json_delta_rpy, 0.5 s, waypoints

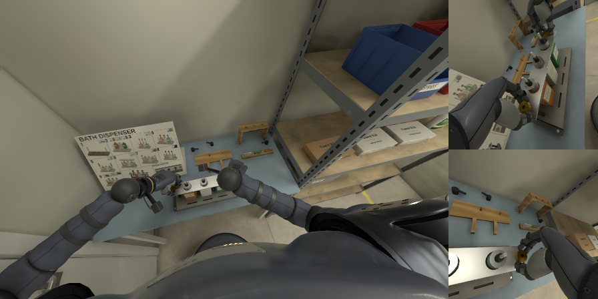R 397 -121 141, 0 0 -100, 83 -56 0, 24, tips 15 28 124, 24 67 125, 5 67 125, -10 41 57, -22 42 51. L 398 140 140, 0 -1 -100, -67 74 -1, 23, tips 16 -28 124, 23 -64 125, 7 -67 125, -10 -41 57, -22 -41 52. Base. Camera 120 -17 764, 56 -13 -82, -23 -97 0

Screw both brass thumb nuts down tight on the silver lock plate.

{"right": {"position": {"x": 0.4, "y": 0.4, "z": 0.0}, "rotation": {"roll": -0.4, "pitch": 0.2, "yaw": 45.1}, "grip": 0.32, "thumb": {"thumb_x": 0.0, "thumb_y": -3.5, "thumb_z": -0.1}, "index": {"index_x": -0.6, "index_y": 3.1, "index_z": 0.0}, "middle": {"middle_x": 0.0, "middle_y": 3.2, "middle_z": -0.2}, "ring": {"ring_x": 0.0, "ring_y": -1.1, "ring_z": 4.0}, "little": {"little_x": 0.0, "little_y": -1.0, "little_z": 3.0}}, "left": {"position": {"x": 0.1, "y": -0.4, "z": -0.4}, "rotation": {"roll": 0.1, "pitch": 0.4, "yaw": 51.6}, "grip": 0.32, "thumb": {"thumb_x": -1.1, "thumb_y": 3.6, "thumb_z": -0.1}, "index": {"index_x": 0.0, "index_y": -5.8, "index_z": 0.0}, "middle": {"middle_x": 0.0, "middle_y": -2.9, "middle_z": 0.1}, "ring": {"ring_x": 0.0, "ring_y": 0.9, "ring_z": 4.2}, "little": {"little_x": 1.0, "little_y": 0.9, "little_z": 3.2}}, "base": {"forward": 0.0, "left": -0.1, "turn_left": 0.0}}
